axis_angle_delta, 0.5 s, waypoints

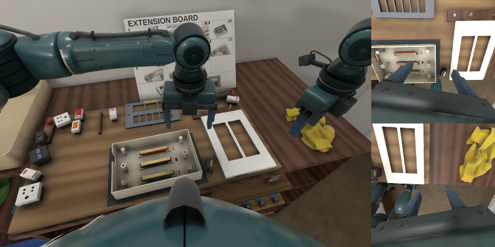R 398 -295 162, 0 -1 -100, 49 -87 1, 60. L 422 -11 144, 0 0 -100, -1 -100 0, 96. Base. Head 0 49. Camera 107 0 503, 66 0 -75, 0 -100 0

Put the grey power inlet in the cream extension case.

right position: 0.0 0.0 0.0
left position: -3.9 -4.1 -2.7; rotation: 0.62 0.79 0.02 0.7; gripper: 3.3
base: 0.0 0.0 0.0
head: -0.1 0.0
